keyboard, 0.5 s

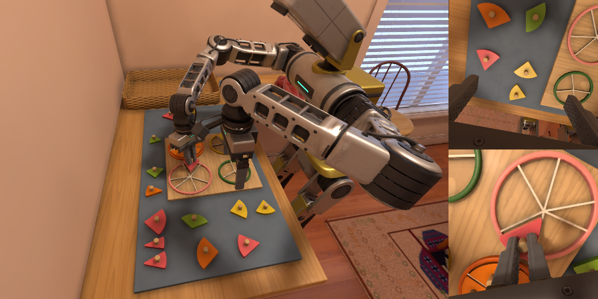R -91 587 614, 10 99 -8, -63 0 -78, 12. L 40 420 420, 0 100 0, -22 0 98, 110. Base. Camera 1497, 3 66 75, 100 -4 0

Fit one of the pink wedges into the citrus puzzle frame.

R> f9 s1 x12
